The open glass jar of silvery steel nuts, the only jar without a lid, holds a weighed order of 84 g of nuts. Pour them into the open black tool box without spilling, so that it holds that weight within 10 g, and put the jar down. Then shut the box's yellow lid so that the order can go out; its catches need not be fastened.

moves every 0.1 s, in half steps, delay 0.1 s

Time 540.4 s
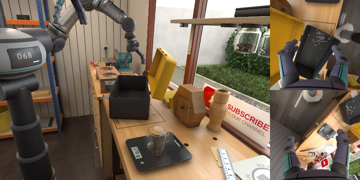C522 R454498377500600500546500589083t500450596i508549597m492549597e405476364 L502542441519597486406513468070t500541597i508460597m492460597e444475456

L531504490468454465500t500495500i500511500m500511500
L531504490468456465500t500495500i500511500m500512500
L534504490468456465500t500494500i500511500m500512500
L534506490468456465500t500492500i500505500m500505500
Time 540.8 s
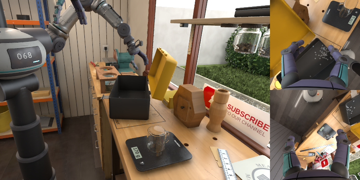C522 R454498377500600500546500589083t500450596i508549597m492549597e405476364 L509543439549584476428523435049t500533597i508473597m492473597e444475460

L534506490468456465500t500492500i500505500m500505500
L533504489468456465500t500492500
L533504489470456466500
L533504489470458466500t500494500
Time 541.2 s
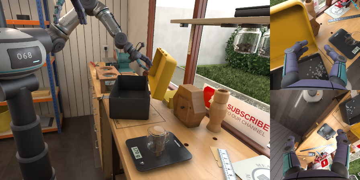C522 R454498377500600500546500589083t500450596i508549597m492549597e405476364 L517544437576562479460519410033t500525597i508480597m492481597e448480461

L531504490473460469500t500494498i500505499m500504499
L523502492480470476500t500497500i500501500m500500499
L515500493486480485500t500499500m500499500
L507500497493490493500
